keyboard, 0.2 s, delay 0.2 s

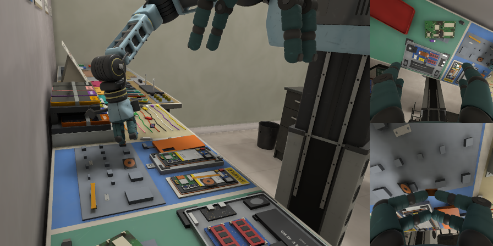R -136 311 697, 25 97 4, -17 0 99, 9, tips 19 -12 109, 19 13 109, -19 8 106, -19 -7 106. L 73 6 321, 0 100 0, -70 0 71, 112, tips 19 66 131, 19 -66 131, -19 -66 131, -19 66 131. Base. Camera 356, 2 32 95, 100 -7 0

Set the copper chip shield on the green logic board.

R> d12 s3 e8 l1 x9
